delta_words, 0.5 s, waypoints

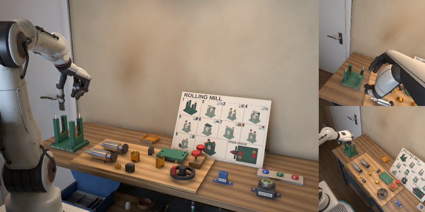R -396 324 1256, -24 95 19, 48 -5 88, 55, tips 22 29 176, 33 105 178, 9 107 177, -14 57 93, -30 56 84. Base. Camera 609, 0 28 96, 100 0 0

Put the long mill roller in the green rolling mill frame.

R right 83 down 112 near 40 tipnear 13 cw 7 tipright 21 open 6t500496501i500503500m500501501r499500501l500500501 B500500500
